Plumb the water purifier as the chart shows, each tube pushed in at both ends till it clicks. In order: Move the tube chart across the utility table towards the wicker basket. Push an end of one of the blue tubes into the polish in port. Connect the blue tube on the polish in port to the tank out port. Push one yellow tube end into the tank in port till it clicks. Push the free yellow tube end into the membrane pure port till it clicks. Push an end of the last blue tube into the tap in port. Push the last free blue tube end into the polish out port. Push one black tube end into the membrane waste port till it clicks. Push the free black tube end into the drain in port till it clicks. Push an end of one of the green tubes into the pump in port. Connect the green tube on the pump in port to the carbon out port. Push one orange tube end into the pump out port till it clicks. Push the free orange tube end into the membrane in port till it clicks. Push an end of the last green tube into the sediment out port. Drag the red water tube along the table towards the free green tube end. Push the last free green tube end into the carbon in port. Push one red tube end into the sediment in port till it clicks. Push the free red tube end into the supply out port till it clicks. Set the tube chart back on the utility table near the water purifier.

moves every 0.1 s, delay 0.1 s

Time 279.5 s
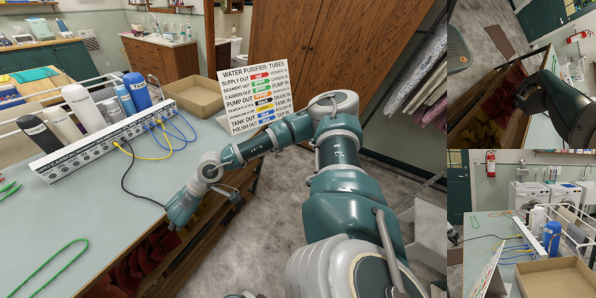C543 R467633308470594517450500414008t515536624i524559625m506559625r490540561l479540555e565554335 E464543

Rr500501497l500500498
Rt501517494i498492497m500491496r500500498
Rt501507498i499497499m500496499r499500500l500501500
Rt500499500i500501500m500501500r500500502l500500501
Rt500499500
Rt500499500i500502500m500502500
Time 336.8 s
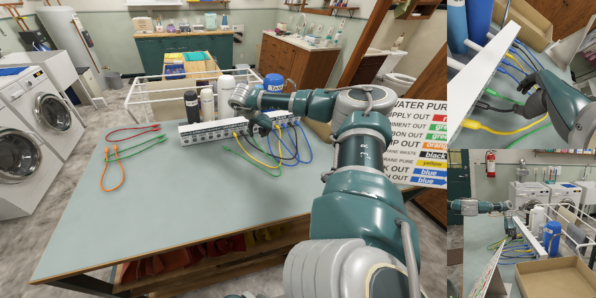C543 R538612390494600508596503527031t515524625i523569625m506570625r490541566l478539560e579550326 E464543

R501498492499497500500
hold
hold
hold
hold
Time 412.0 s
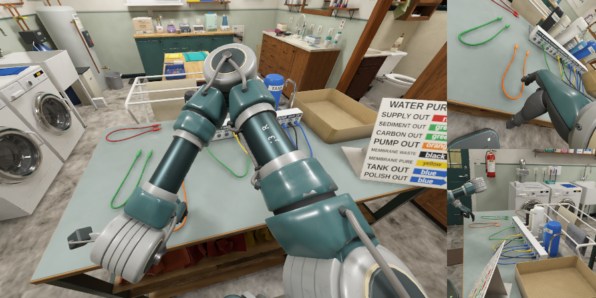C543 R464616297500600500499500600096t516488623i523602626m506603625r490540566l478539559e505532332 E464543

R500500500500501500500t499504501i501500500m500496500
R499500511500507500500t500509502i500494500m500488500
R498500524500514501500t500510501i500490500m500488500
R498500533500522501500t500512500i500491499m500488500
R498500536500527501500t500510500i500491499m500488500
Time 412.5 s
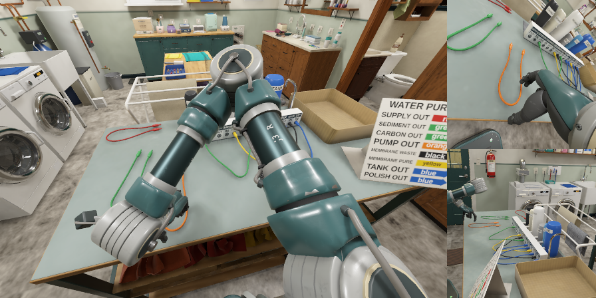C543 R463616306499600500517500599077t515500625i524592626m506592625r490540566l478539559e510533334 E464543

R497500536501530501500t500511500i500489500m500488500
R497500534501530501500t500512500i500488500m500488500
R498500532501530501500t500510500i500488500m500488500
R498500531501530501500t500510500i500488500m500490500e501498500
R498500531501530501500t500509500i500495500m500495500e497492497
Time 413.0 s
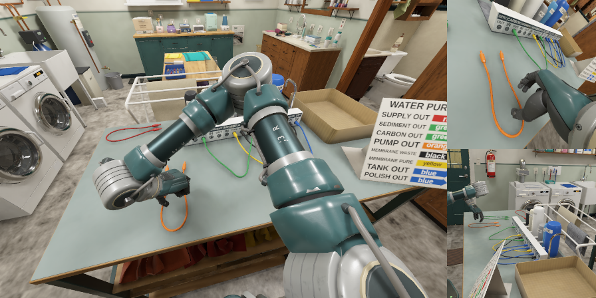C543 R462617325498600501570501572039t515518625i524573626m506571625r490540566l478539559e514536336 E464543

R497499531502529501500t500508500i500495500m500497500e496497498
R497499532502529501500t500502499m500497499e498506501
R498500533501530500500t500501500m500499500e497510502
R497500536501530500500t500502500m500499500
R497500537502528500500t501508499i500497499m500497499r500500499l501500499
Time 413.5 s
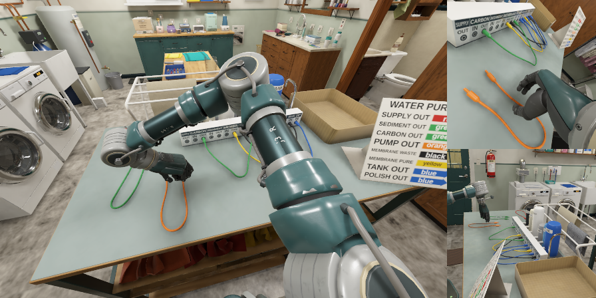C543 R461617342499600504595500530032t515523624i524570625m506569625r490540566l478539559e512538336 E464543

R497500535502521501500t500501500i500499500m500499500r500500501l501500500
R498500529501514500500t500499500i500501500m500501500
R499499517501507500500r500500501l500500501
Ri500501500
hold
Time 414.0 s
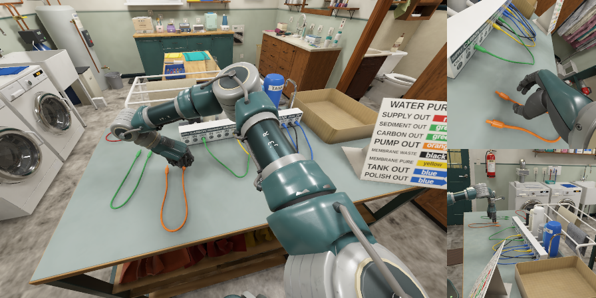C543 R460617354500600506600500507030t515524624i524570625m506569625r490540566l479539560e510541336 E464543

hold
hold
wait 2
R500507506t500505500i500496500m500496500
R500515514
R500520516i500495500m500496500
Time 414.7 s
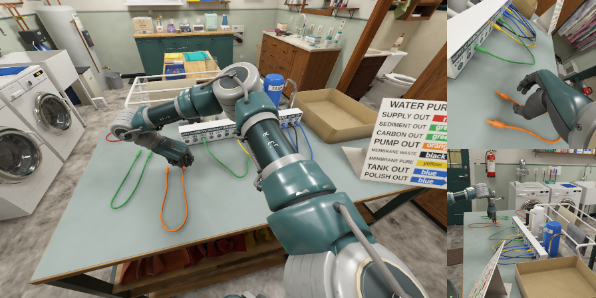C543 R460620357500600506600500508024t515528624i524567625m506566625r490540566l479539560e509543336 E464543

R500518512t500501500i500499500m499500500
R500516506t500507498i500497499m500497499r500500498l500500499
R500514501t500501500i500499500m500500501r499500500l500500499
R500513499t500506498i500496499m500497499r500500499
R500510498t501512497i499493499m500494498r500500497l500500497
